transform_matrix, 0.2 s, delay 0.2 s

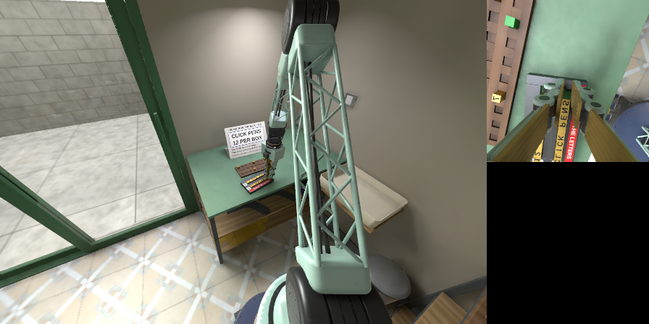R 668 -342 45, 0 -1 -100, -99 -13 1, 13. Base. Camera 56 171 804, 68 -35 -64, -46 -89 0
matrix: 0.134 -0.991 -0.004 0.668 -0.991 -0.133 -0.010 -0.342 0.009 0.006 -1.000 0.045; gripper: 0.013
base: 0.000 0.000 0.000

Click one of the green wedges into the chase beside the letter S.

matrix: 0.132 -0.991 0.000 0.668 -0.991 -0.132 -0.001 -0.342 0.001 0.000 -1.000 0.045; gripper: 0.028
